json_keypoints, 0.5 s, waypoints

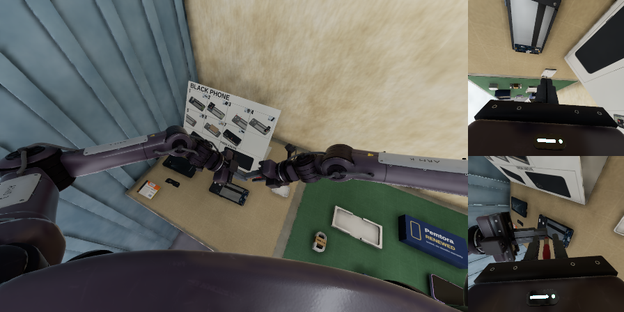R 426 -34 974, 18 68 -71, 2 -72 -69, 26. L 433 -4 955, 3 -70 -72, 98 -11 15, 1. Base. Head 5 54. Camera 129 7 1513, 58 5 -81, 9 -100 0
{"right": {"points": [404.3, -115.8, 1059.1, 425.5, -17.0, 990.3, 426.6, -50.3, 958.4]}, "left": {"points": [429.2, 80.0, 1040.6, 442.7, -4.7, 956.0, 422.4, -2.4, 953.0]}, "base": [0.0, 0.0, 0.000], "head": [0.089, 0.942]}

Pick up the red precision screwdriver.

{"right": {"points": [405.8, -113.6, 1057.0, 427.6, -24.2, 979.3, 428.1, -38.8, 965.4]}, "left": {"points": [429.3, 80.0, 1041.0, 442.6, -4.7, 956.4, 422.8, -2.5, 953.5]}, "base": [-0.1, -0.1, 0.000], "head": [0.091, 0.943]}
